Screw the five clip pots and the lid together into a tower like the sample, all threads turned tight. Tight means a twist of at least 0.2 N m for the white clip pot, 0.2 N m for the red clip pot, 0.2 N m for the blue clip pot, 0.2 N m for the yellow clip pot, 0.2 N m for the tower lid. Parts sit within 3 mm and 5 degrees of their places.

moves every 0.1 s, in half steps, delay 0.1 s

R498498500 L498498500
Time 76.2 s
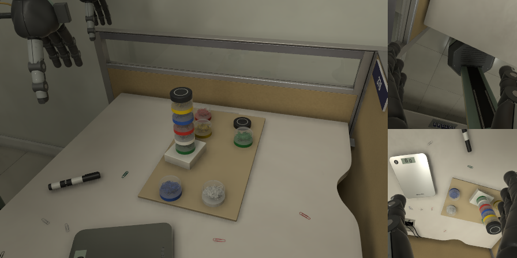C536 R430565387499600500496500600126t500425645i523574647m500574647r477574647e375485334 L420579499500600500503500400126t500576645i523426647m500426647r477426647e365496550

B503498500
B511494500
B522489500
R506504494 B532483500
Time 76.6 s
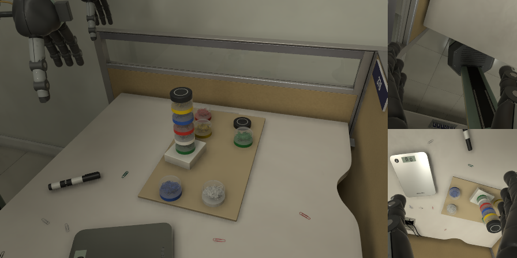C536 R432565386499600500496500600126t500425645i523574647m500574647r477574647e377485333 L422578498500600500503500400126t500576645i523426647m500426647r477426647e367496549

B541478501
L504500494 B548474501
B552472500
B554471500
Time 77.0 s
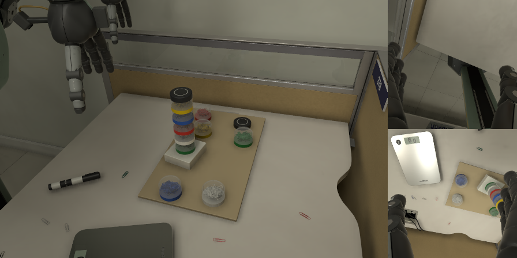C536 R449566378499600500496500600126t500425645i523574647m500574647r477574647e395485325 L438579490499600500503500400126t500576645i523426647m500426647r477426647e384496540

B555471501
B553472501
B549474501
B543477500
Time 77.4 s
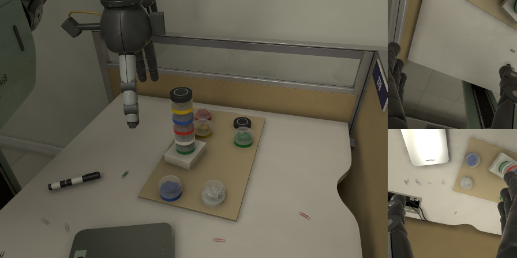C536 R476566365499600500496500600126t500425645i523574647m500574647r477574647e418485314 L465579477499600500503500400126t500576645i523426647m500426647r477426647e408496529

B534481500
B526486500
B515493500
hold
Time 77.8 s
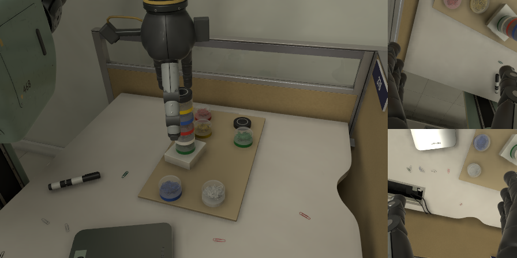C536 R490566358499600500496500600126t500425645i523574647m500574647r477574647e434485305 L479579469499600500503500400126t500576645i523426647m500426647r477426647e423496521

hold
hold
hold
hold
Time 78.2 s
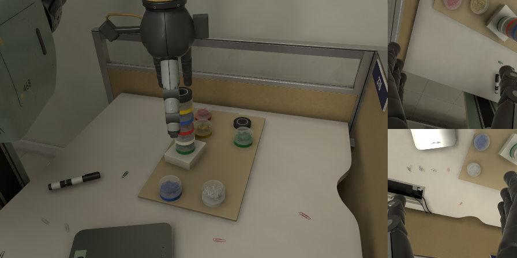C536 R489565359499600500496500600126t500425645i523574647m500574647r477574647e435485305 L479578470500600500503500400126t500576645i523426647m500426647r477426647e425496521

hold
hold
hold
R496498500
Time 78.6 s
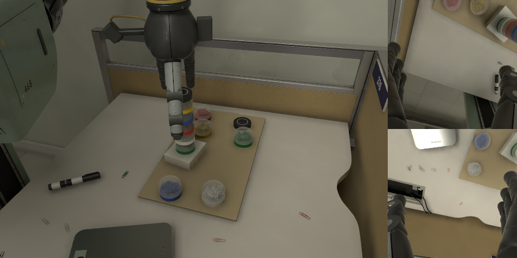C536 R491566358499600500496500600126t500425645i523574647m500574647r477574647e436485305 L480579470499600500503500400126t500576645i523426647m500426647r477426647e425496520

Ri500504499r500504499
Ri500512494r500512494
Ri500518490r500518490
Ri500519489r500519489
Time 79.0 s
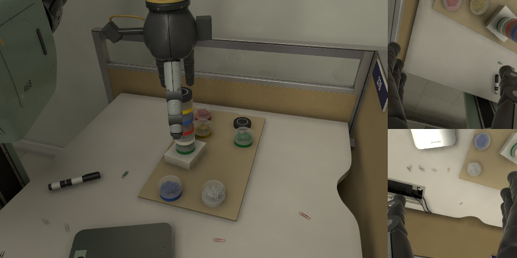C536 R491566358499600500496500600126t500425645i523580644m500574647r477580644e436485305 L479579470499600500503500400126t500576645i523426647m500426647r477426647e425496521

Ri500514491r500514491
Ri500511492r500511492
Ri500508493r500508493
hold
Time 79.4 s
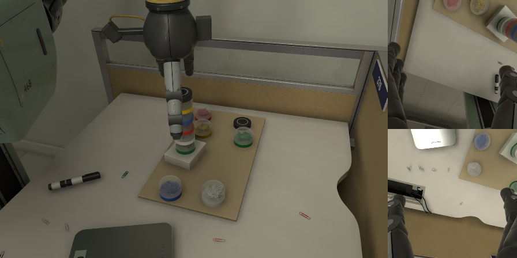C536 R490566358499600500496500600126t500424645i523598633m500574647r477598633e436485305 L479579470499600500503500400126t500576645i523426647m500426647r477426647e425496521

R500500500t500501500m500499500 L500500498t500499500i500501500m500501500r500501500
R515520515514512503500t500505500m500496500 L508502473500486500500t500495500i500505500m500505500r500505500
R537546536533528508500t500508500m500492500 L518506441500468500500t500492500i500508500m500508500r500508500
R553566546545542513500t500510500m500490500e572600439 L530508408500454500500t500490500i500510500m500510500r500510500
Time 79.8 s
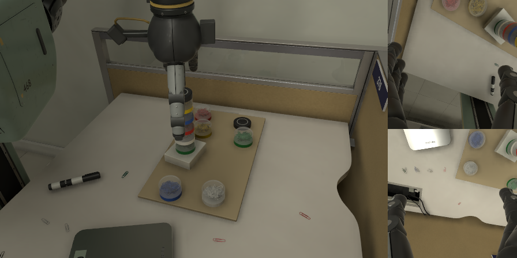C536 R493568362498600507502493600126t500427645i523602629m500571647r477602629e438487304 L480579466500600500511500401126t500573645i523429647m500429647r477429647e427495519

R561574548551550518500t500511500m500490500e567618431 L536510391500446500500t500490500i500510500m500510500r500510500
R564578550556556526500t500509500m500490500e556624436 L538512381500440500500t500491500i500511500m500511500r500511500
R560578552559558534500t500508500m500489500e544626445 L536512381500438498500t500493500i500511500m500511500r500511500
R558578552555556538500t500506499m500490499e541628461 L534512385498438498500t500494500i500511500m500511500r500511500
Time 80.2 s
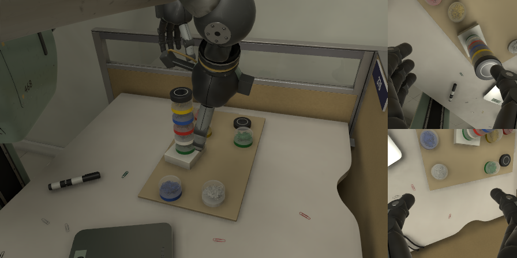C536 R505582372493591540536465587105t500438646i523602629m500560647r477602629e451509291 L487581446499600501545501411105t500563645i523440647m500440647r477440647e441493504

R556580552553552544500t500506499m500496499e538626475 L534512385498438498500t500494500i500510500m500510500r500510500
R556582554549546547500t500506500m500497500 L536512387498438500500t500493500i500504500m500504500r500504500
R554584556548540549500t500498500i500500501m500495500r500500501 L538512387498438500500t500492499i500504500m500504500r500504500
R552586558546534549500t500507501i500498502m500480499r500498502 L538512387500438498500t500491499
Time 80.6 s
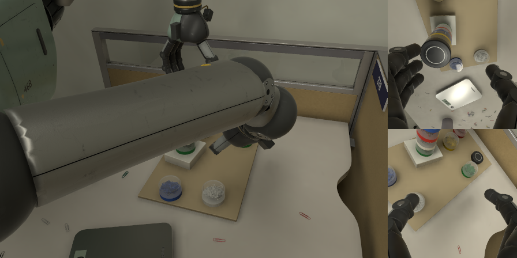C536 R519601385489563577579459545089t500445645i523602629m500551646r477602629e460535286 L496585417499600500583501445086t500555646i523452647m500452647r477452647e455494483

R548588561544528549500t500499500i500500501m500499500r500500501 L536512385500438498500t500497500i500504500m500504500r500504500e532522381
R545586563539520541500t500504499m500504500 L534514387498438498500t500502500i500500499m500500499r500500499e518518378
R541586565535514536500t500504499m500507500 L534518391498438498500t500500499i500501500m500501500r500501500e516532381
R537582566526510528500t500503499m500505500 L526548416498440498500t500498500i500501500m500501500r500501500e528554410
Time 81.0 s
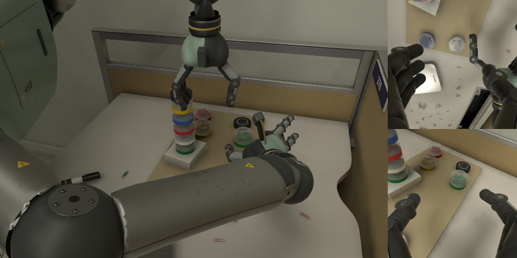C536 R530619398487532594596480520083t500446645i523602630m500547647r477602630e468562294 L504588392499600500599501489080t500552645i523454646m500454646r477454646e462499457

R531580564517508521500i500502498r500502498 L516586449500440498500t500487500i500506500m500506500r500506500
R524568558511506513500i500502498 L509608479500438498500t500497500i500499500m500499500r500499500
R516556551505504508500 L502618496498438498500i500499500m500499500r500499500
R508532532500502504500 L498614502498442498500
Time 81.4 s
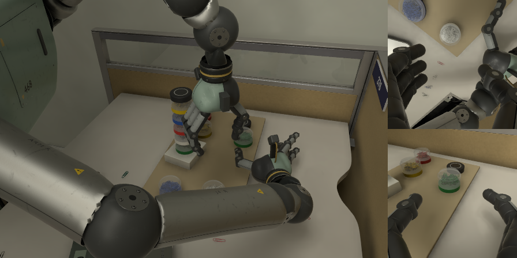C536 R537635410488519597599492514083t500449645i523601631m500550647r477601631e474582312 L508607381500600501594500534071t500545645i523456647m500456647r477456647e469513443

R501512514 L496604504500448500500
Ri500503497 L498584502500456500500
L498564500500466498500
L498536502500480498500
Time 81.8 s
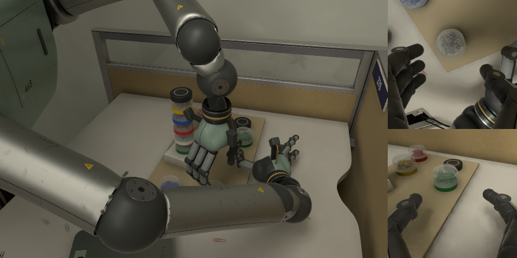C536 R538638413488519598599493514083t500449645i523601631m500550647r477601631e475585318 L508627381499600500577500563075t500548645i523455647m500455647r477455647e475529443

L498512504
hold
L496498502
hold
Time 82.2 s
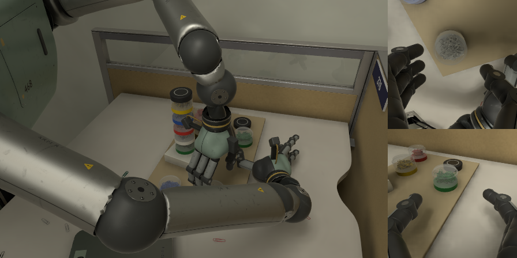C536 R538638413488519597599493514083t500449645i523601631m500550647r477601631e475585318 L508631381500600500571500570075t500548645i523455647m500455647r477455647e476533443

hold
hold
R496496502 L496496504
hold
hold
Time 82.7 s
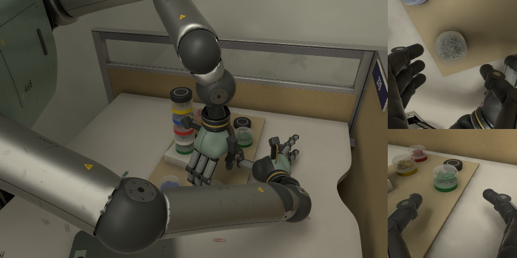C536 R538638413488519597599493514083t500449645i523601631m500550647r477601631e475585318 L507631381500600500571500570075t500548645i523455647m500455647r477455647e476533444

hold
R487500521 L492518503
R479502540 L486536503
R473504550 L488542503
R477504550 L494536502e502518494
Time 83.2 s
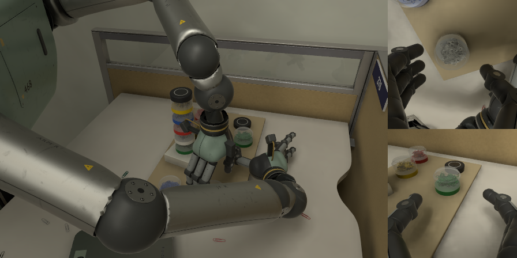C536 R536638416488519598599493514083t500449645i523601631m500550647r477601631e474585319 L507634381500600500571500570075t500548645i523455647m500455647r477455647e477535444

R480506554 L496532500
R484508551 L496524502
R486508551 L498514502
R491508543
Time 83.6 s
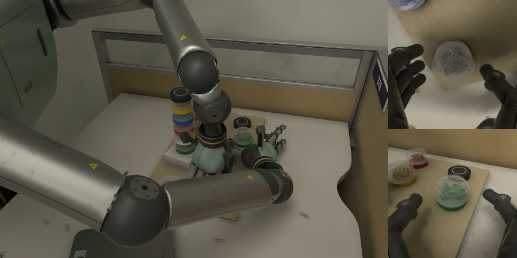C536 R533640427488519598599493514083t500449645i523601631m500550647r477601631e475588323 L506642381500600500571500570075t500548645i523455647m500455647r477455647e477539443

R494504526
R497500510
hold
hold
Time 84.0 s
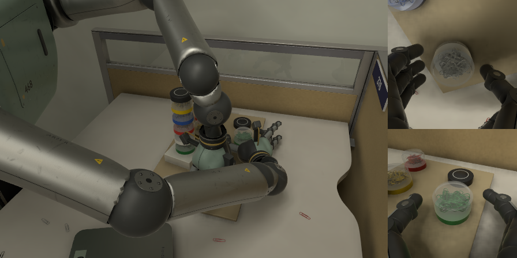C536 R531641434488519597599493514083t500449645i523601631m500550647r477601631e475589327 L506643382500600500571500570075t500548645i523455647m500455647r477455647e477539443

R498504506t500502500i500502498m500498500r500502498 Lt500499500i500502500m500502500r500502500
R497510512t500505500m500495500 Lt500495500i500505500m500505500r500505500
R497508512t500509500m500491500
Rt500511500m500489500r500502498 Lt500495500i500505500m500505500r500505500
